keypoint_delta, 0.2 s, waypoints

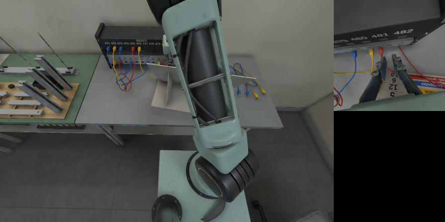R 17 536 618, -9 94 33, 99 5 13, 19. Base. Camera 1405, 0 87 49, 100 0 0

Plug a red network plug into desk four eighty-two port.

R587532500456492468449501490 B500500500
